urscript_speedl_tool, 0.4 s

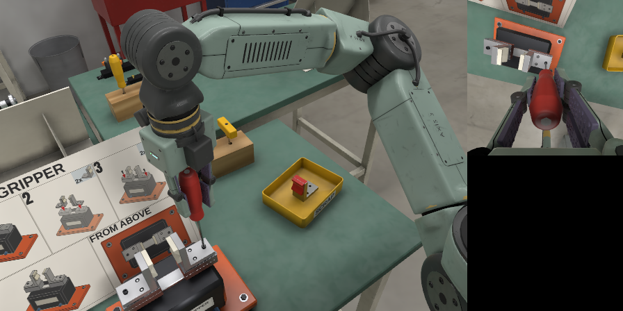R -96 411 361, -2 100 1, 68 1 73, 26. Base. Camera 697, -5 67 74, 100 8 0

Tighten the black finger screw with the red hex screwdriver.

speedl(in_tool([0.002, -0.001, 0.000, -0.03, 0.00, 2.02]), a=5)
rq_move(216)
set_base([0.000, 0.000, 0.000])
